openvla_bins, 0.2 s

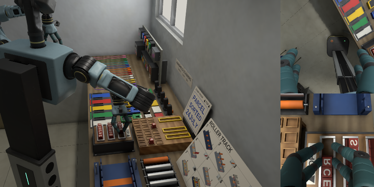R -104 194 1417, 8 100 5, -98 9 -18, 14, tips 19 -15 131, 19 15 131, -19 16 131, -19 -16 132. L -522 -278 1532, -2 87 49, 91 22 -36, 112, tips 19 66 131, 19 -66 131, -19 -66 131, -19 66 131. Base. Camera 911, 2 -87 -49

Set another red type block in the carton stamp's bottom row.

128 128 128 128 128 128 67 128 122 128 128 134 128 128 135 128 128 121 128 128 128 128 128 128 128 255 128 128 128 128 128 128 128 128 128 128 128 128 128 128 128
